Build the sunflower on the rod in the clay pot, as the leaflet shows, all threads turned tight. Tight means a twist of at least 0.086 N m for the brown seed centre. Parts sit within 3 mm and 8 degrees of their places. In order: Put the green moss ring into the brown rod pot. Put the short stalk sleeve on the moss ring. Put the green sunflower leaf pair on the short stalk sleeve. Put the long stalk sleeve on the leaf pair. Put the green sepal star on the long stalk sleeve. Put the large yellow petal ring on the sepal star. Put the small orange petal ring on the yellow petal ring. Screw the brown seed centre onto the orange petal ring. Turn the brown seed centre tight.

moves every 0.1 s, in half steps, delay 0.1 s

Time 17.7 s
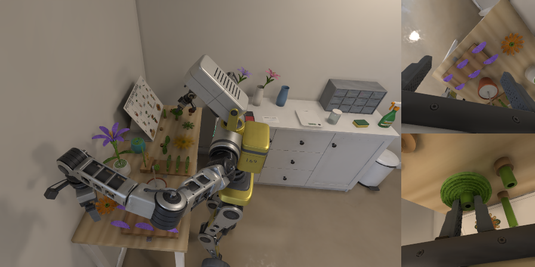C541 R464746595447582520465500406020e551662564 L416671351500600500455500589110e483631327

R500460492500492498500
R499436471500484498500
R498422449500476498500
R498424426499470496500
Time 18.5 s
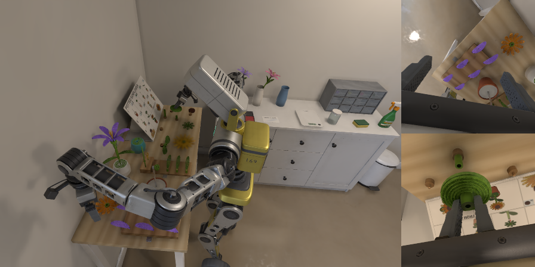C541 R463724574446584505492500400020e563661563 L416671351500600500455500589110e483631327

R498470389499474496500
R499470387499474496500
R499472387499474496500
R499470387499474496500
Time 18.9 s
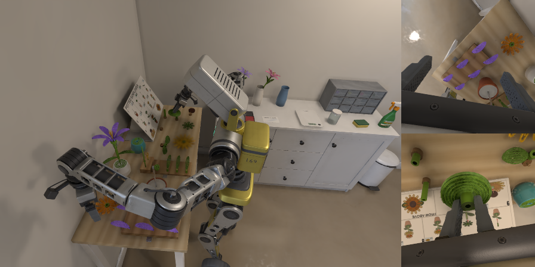C541 R463717550449586494512500401020e562661563 L416671351500600500455500589110e483631327

R499470387499476496500
R499472387501476498500e451480504 Le500500500
R498472389501476498500e443472502
R498470389500476498500
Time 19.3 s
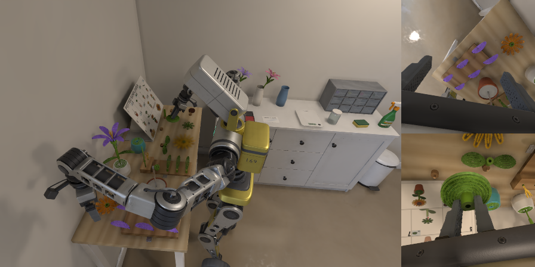C541 R463710526453587486529500404020e554658564 L416671351500600500455500589110e483631327

R501472388499476496500
R501474388501476496500
R500474389501476498500
R497474387501476498500e407458471
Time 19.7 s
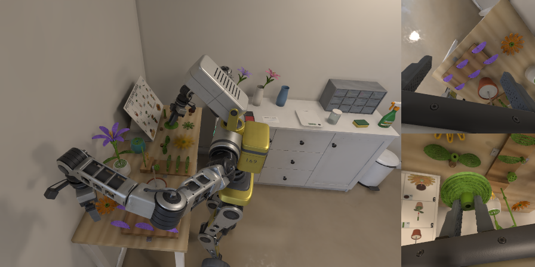C541 R463704502458588479546500411020e538652563 L416671351500600500455500589110e483631327

R497474387501476498500e404456462
R497474387501476498500e407458455
R498476389500474498500e410464444
R498478389500474498500e414466437
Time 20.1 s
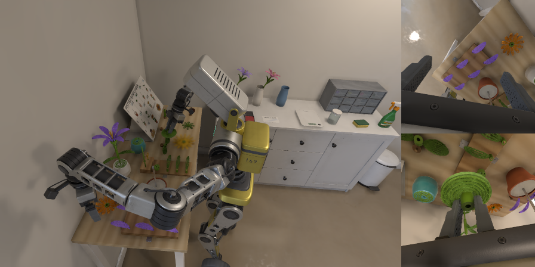C541 R462699478464589473561501421020e518643555 L416671351500600500455500589110e483631327

R497478387501474498500
R497478387501474498500
R497478387501474498500
R496480392501476498500
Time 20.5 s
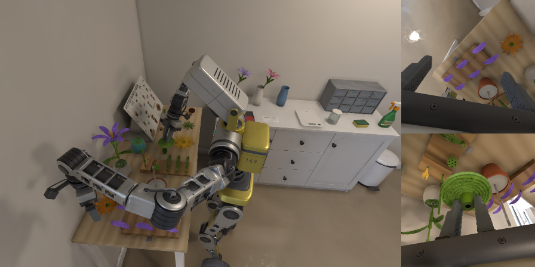C541 R462694454472590468575500434020e499636539 L416671351500600500455500589110e483631327

R496480400501478498500
R497486422502482500500e465486432
R499490447500488500500
R500494473
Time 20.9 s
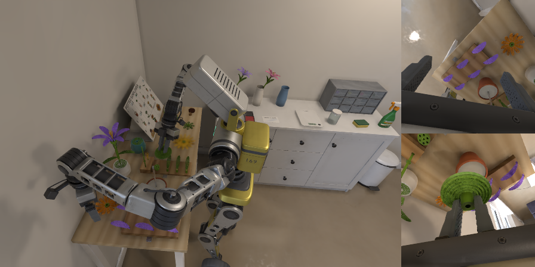C541 R461690433479591466585500447020e488633522 L416671351500600500455500589110e483631327

R500498492498498500500
hold
hold
hold
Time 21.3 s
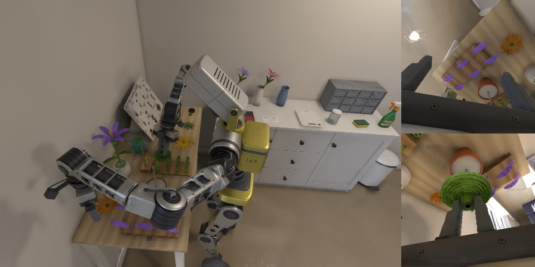C541 R461689429479591465586500449020e487633519 L416671351500600500455500589110e483631327

R491502488
R481502474
R474504459
R472504453
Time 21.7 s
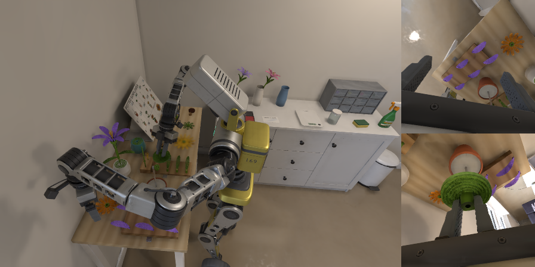C541 R459690427479591465586500449020e485633516 L416671351500600500455500589110e483631327

R472504451
R473504455
R480508468
R487512482
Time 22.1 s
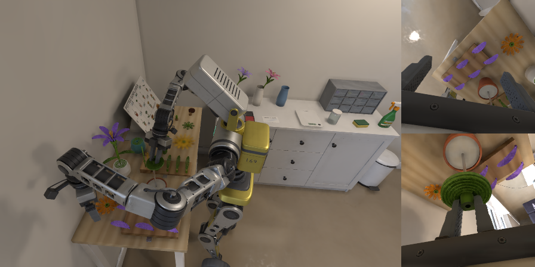C541 R453691417480591465586500449020e481635506 L416671351500600500455500589110e483631327

R495512495
R500510498
R500508500
hold
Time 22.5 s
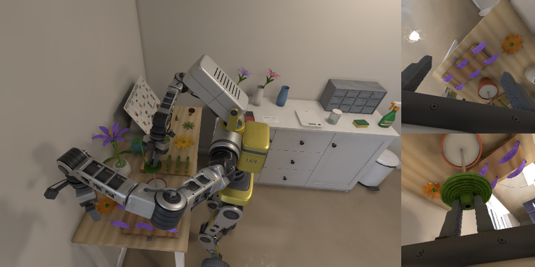C541 R451693414479591464586500449020e480636504 L416671351500600500455500589110e483631327

hold
hold
R500518502
R500538502
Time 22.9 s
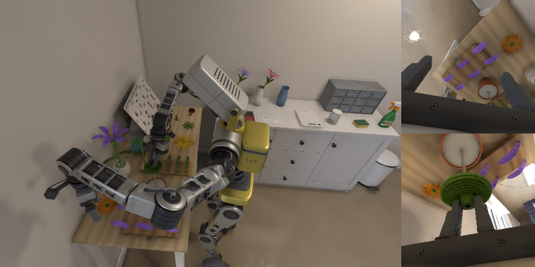C541 R451694414479591464586500449020e480637504 L416671351500600500455500589110e483631327

R500556502
R500566500
R500572500
R500570500
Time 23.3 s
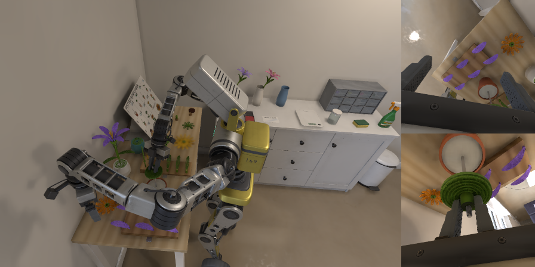C541 R452704415479591465586500449020e479641503 L416671351500600500455500589110e483631327

R500568502e493524487
R500570500e493526489
R498570500
R500568500
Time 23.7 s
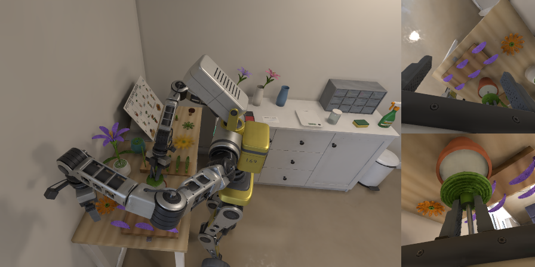C541 R452719414479591465586500449020e477648501 L416671351500600500455500589110e483631327

R500554500
R500538500
R500518500
R500506500
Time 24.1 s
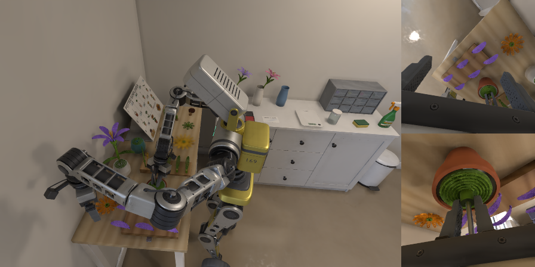C541 R452731414479591464586500449020e476655500 L416671351500600500455500589110e483631327

hold
hold
R500500500500500500518
hold
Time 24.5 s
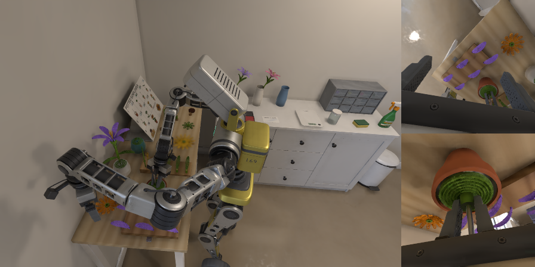C541 R452732414479591465586500449021e476655500 L416671351500600500455500589110e483631327

hold
hold
R501490504
R505476511
R510460516
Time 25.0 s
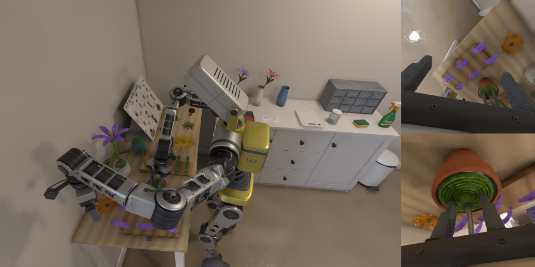C541 R452731415479591464586500449038e476655500 L416671351500600500455500589110e483631327

R513446519
R511452526
R506474533502502500500
R507496552502506500500
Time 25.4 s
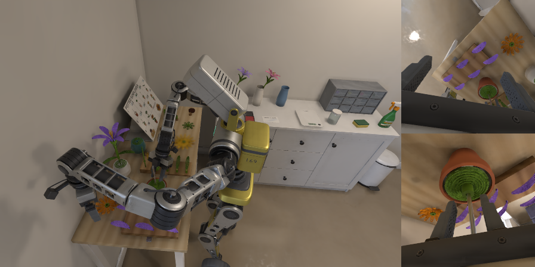C541 R454722419479591464586500449038e478648506 L416671351500600500455500589110e483631327

R507504579500508500500
R508508601500510500500e536488586
R508508607500510500500
R510508609500510500500
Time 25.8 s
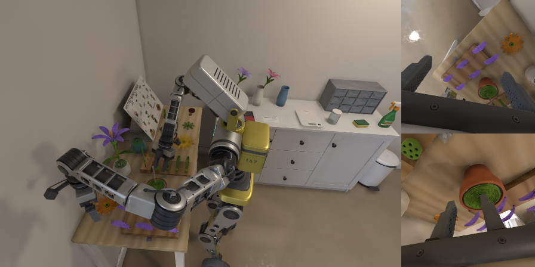C541 R455722435477591466583500444038e483646519 L416671351500600500455500589110e483631327

R510508609500510498500
R508508609501510498500e564498583
R508510609502510500500e568498574
R508510607502508500500
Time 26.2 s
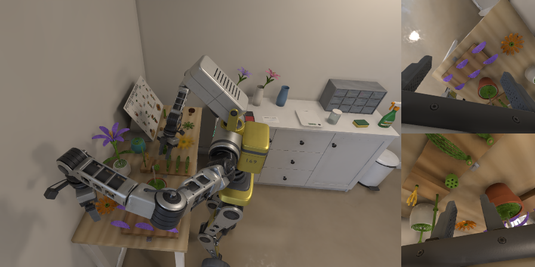C541 R457723461475591468578500438038e499646543 L416671352500600500455500589110e483631327

R510510609502508500500
R508508609500508500500
R508508609500508500500
R508508609502508500500e584510541
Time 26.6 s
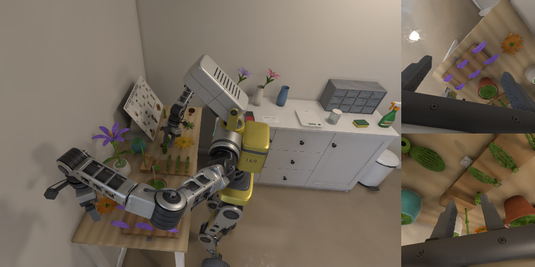C541 R459725482473591469575500434038e513649553 L416671351500600500455500589110e483631327

R508508607502508500500
R506510608500506500500e581528528
R506512610500506498500e573532521
R506514610
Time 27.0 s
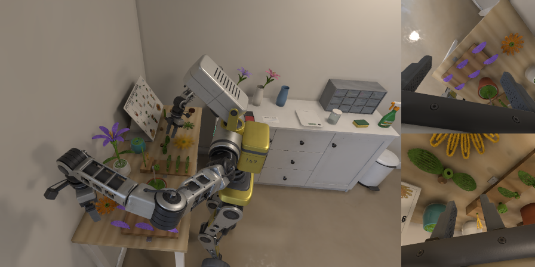C541 R461727505471591471571500430038e531653562 L416671351500600500455500589110e483631327

R504514608502504500500
R504516608502504500500
R504516608502504500500
R504518608500504500500
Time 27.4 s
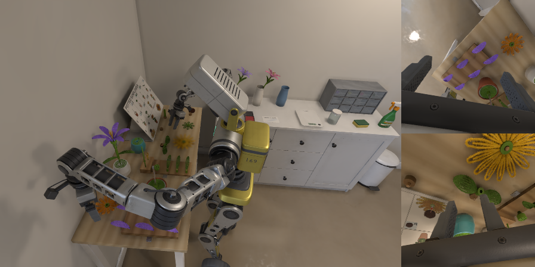C541 R462730528471592472569499427038e543657564 L416671351500600500455500589110e483631327

R501518607500504502500
R501520607500504502500
R502520609500504500500
R501518607502504500500
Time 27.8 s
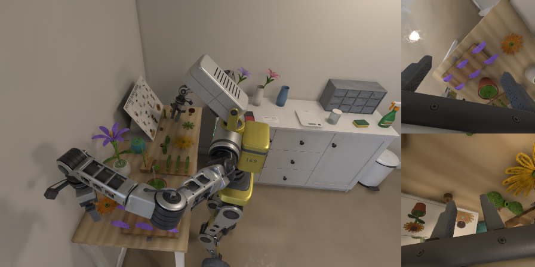C541 R463735554470591473566499425038e547660564 L416671351500600500455500589110e483631327

R502518600502504500500
R500516584e475502500
R501512564500502502500e477500499
R499506539500502502500
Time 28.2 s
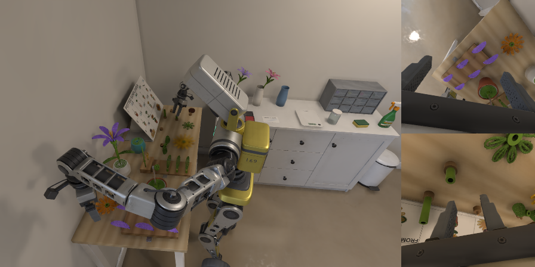C541 R463738573469591473564499423038e543661564 L416671351500600500455500589110e483631327

hold
hold
hold
R500500500
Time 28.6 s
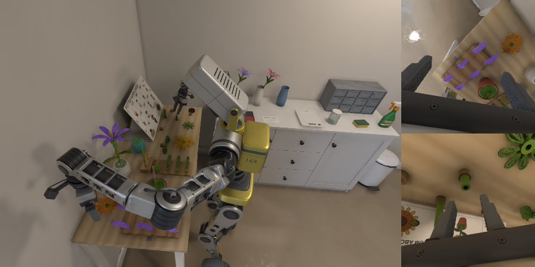C541 R463739578468591474564500423038e541661564 L416671351500600500455500589110e483631327

R500502502500500500496
R500514502
R502526500
R502534501
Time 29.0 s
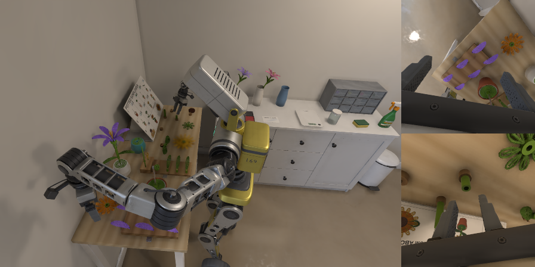C541 R463740578468591474564500423034e541661564 L416671351500600500455500589110e483631327

R502538501
R500534500
R500526500
R500514500
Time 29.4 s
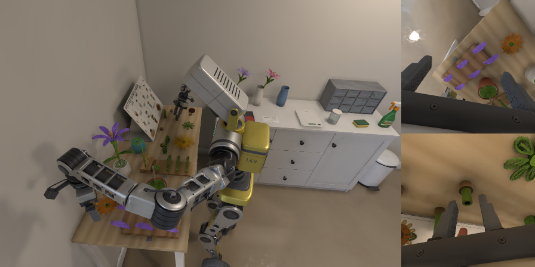C541 R464747578469591474564500423034e538664563 L416671351500600500455500589110e483631327

hold
hold
hold
hold
R500500502500500500479
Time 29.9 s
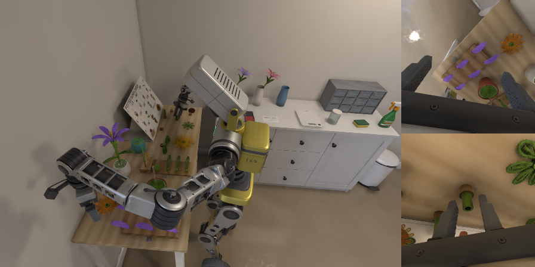C541 R464749578468591474564500423034e538665563 L416671351500600500455500589110e483631327

hold
R500500500
hold
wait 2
R500490500
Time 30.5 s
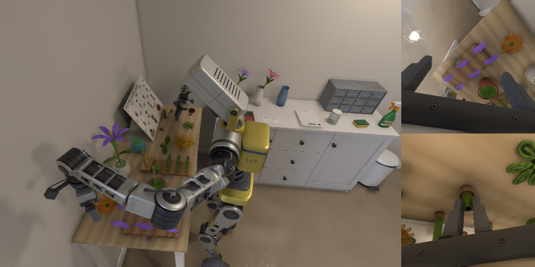C541 R464749578468591474564500423015e538665563 L416671351500600500455500589110e483631327

R500472500
R500448490
R497426470
R495418446500498500500
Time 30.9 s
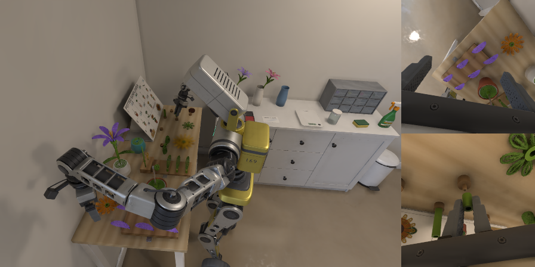C541 R464741576468591474564500423015e540662564 L416671351500600500455500589110e483631327

R496424425500496500500
R495436411500496498500
R493446403500494498500
R493452397500494500500
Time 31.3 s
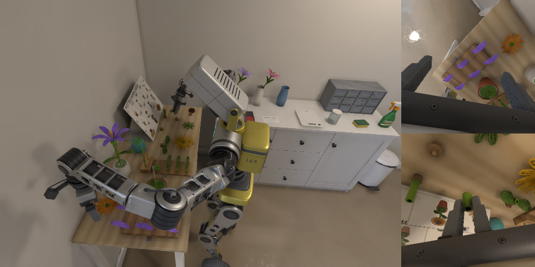C541 R462726560469591474566500424015e548659564 L416671351500600500455500589110e483631327

R493456395500496500500e500486498
R493458395498496500500e489480498
R493462395498494499500
R494466392500494498500
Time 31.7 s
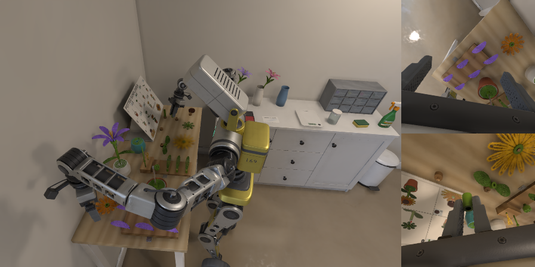C541 R461716537470591473568500427015e548656564 L416671351500600500455500589110e483631327

R494466392500496500500
R494466392
R494468392498498500500
R494470390e438466484
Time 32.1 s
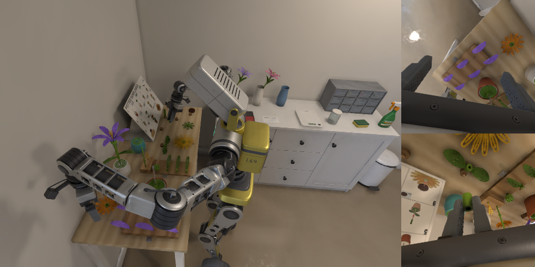C541 R460709514471592472570501429015e540652563 L416671351500600500455500589110e483631327

R494472390e433458477
R494474390
R496476390
R496478390498502500500
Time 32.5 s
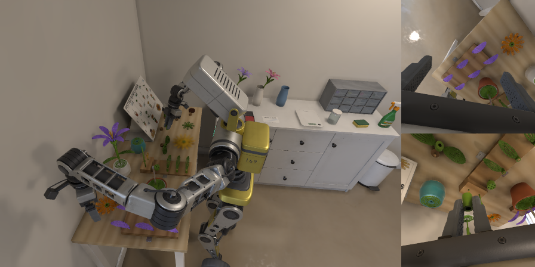C541 R458703491471591472571500429015e526644558 L416671351500600500455500589110e483631327

R498482389
R498484389498504500500e420458433
R498484389498506500500e424456424
R496482390500506500500e428460417
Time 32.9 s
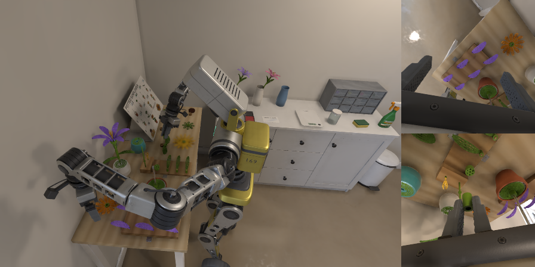C541 R458699467470591472569500428015e509636547 L416671351500600500455500589110e483631327

R498482389500504500500e433468411
R498480389498504500500e442470407
R496478390498504500500
R496476392500506500500
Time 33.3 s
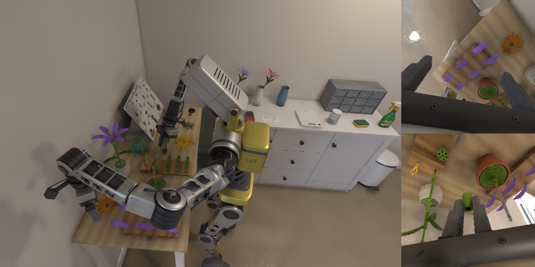C541 R457695443470591473566500425015e494628528 L416671351500600500455500589110e483631327

R497476396
R498478410498504500500
R498484435
R499490461
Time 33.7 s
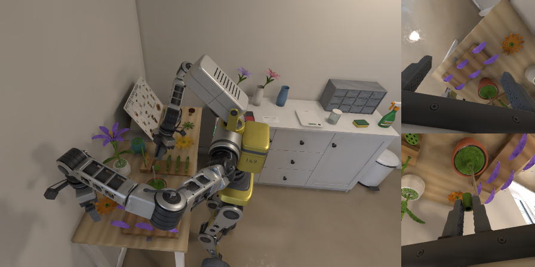C541 R457691422469591474564500423015e487624507 L416671351500600500455500589110e483631327

hold
hold
hold
hold
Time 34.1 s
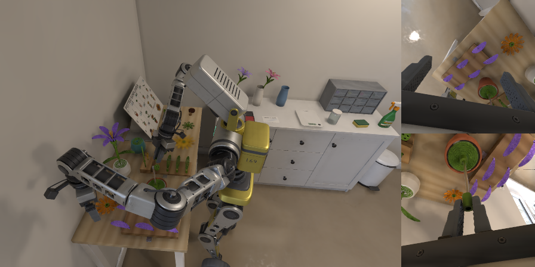C541 R456690419469591474564500423015e486624503 L416671351500600500455500589110e483631327

R487504491
R479506482
R477512481
R482514484
